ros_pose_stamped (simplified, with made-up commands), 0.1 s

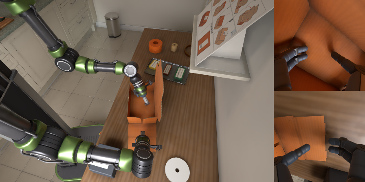R 509 -222 17, 2 19 -98, -11 -97 -19, 43, tips 0 -31 130, 12 29 131, -12 29 131. L 543 74 12, 10 6 -99, 41 -91 -1, 59, tips 0 39 137, 12 -37 139, -12 -38 138. Base. Camera 489 -457 812, 2 60 -80, 99 -9 -4
right_pose: {position: {x: 0.5091, y: -0.2218, z: 0.0174}, orientation: {x: -0.994, y: 0.057, z: -0.005, w: 0.098}}
right_gripper: {position: 0.0429}
right_thumb: {thumb_x: 0.0000, thumb_y: -0.0308, thumb_z: 0.1296}
right_index: {index_x: 0.0115, index_y: 0.0293, index_z: 0.1307}
right_middle: {middle_x: -0.0115, middle_y: 0.0292, middle_z: 0.1307}
left_pose: {position: {x: 0.5433, y: 0.0743, z: 0.0119}, orientation: {x: -0.977, y: -0.207, z: -0.057, w: 0.016}}
left_gripper: {position: 0.0591}
left_thumb: {thumb_x: 0.0000, thumb_y: 0.0386, thumb_z: 0.1369}
left_index: {index_x: 0.0115, index_y: -0.0373, index_z: 0.1386}
left_middle: {middle_x: -0.0115, middle_y: -0.0378, middle_z: 0.1375}
base: {forward: 0.0000, left: 0.0000, turn_left: 0.000}

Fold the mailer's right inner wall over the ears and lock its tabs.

right_pose: {position: {x: 0.5104, y: -0.2218, z: 0.0165}, orientation: {x: -0.994, y: 0.057, z: -0.005, w: 0.098}}
right_gripper: {position: 0.0432}
right_thumb: {thumb_x: 0.0000, thumb_y: -0.0308, thumb_z: 0.1300}
right_index: {index_x: 0.0115, index_y: 0.0299, index_z: 0.1310}
right_middle: {middle_x: -0.0115, middle_y: 0.0301, middle_z: 0.1311}
left_pose: {position: {x: 0.5431, y: 0.0745, z: 0.0029}, orientation: {x: -0.976, y: -0.207, z: -0.057, w: 0.019}}
left_gripper: {position: 0.0643}
left_thumb: {thumb_x: 0.0000, thumb_y: 0.0446, thumb_z: 0.1379}
left_index: {index_x: 0.0115, index_y: -0.0372, index_z: 0.1387}
left_middle: {middle_x: -0.0115, middle_y: -0.0368, middle_z: 0.1393}
